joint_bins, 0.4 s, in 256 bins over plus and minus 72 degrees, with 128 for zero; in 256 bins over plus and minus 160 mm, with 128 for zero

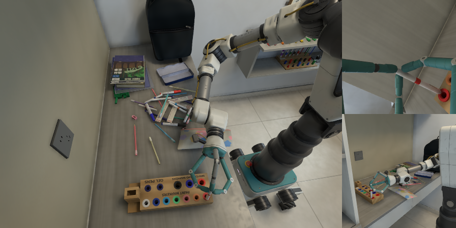R joints 45 41 -74 107 -141 -6 11, 500 161 142, 43 90 0, 0 -1 -100, 9, tips 0 -10 167, 10 6 168, -10 6 168. Torso joints 308. Base. Camera 622 250 697, -12 -60 -79, -97 23 -3

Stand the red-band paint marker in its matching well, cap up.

128 127 127 127 128 127 128 0 128 128 128 128 128 128 128 128 128 128 128 128 128
